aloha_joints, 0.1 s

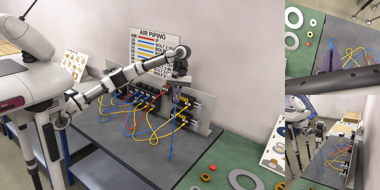R joints 13 112 70 55 -111 -115 70, 630 -421 1236, -18 -10 -98, -49 87 0, 5. Torso joints 650. Base. Camera -150 -853 1705, 69 57 -46, 65 -76 4
[0.226, 1.959, 1.217, 0.964, -1.942, -2.012, 1.223, 0.04, 0.650, 0.000, 0.000, 0.000]

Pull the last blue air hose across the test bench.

[0.226, 1.959, 1.216, 0.964, -1.943, -2.013, 1.223, 0.00, 0.650, 0.000, 0.000, 0.000]
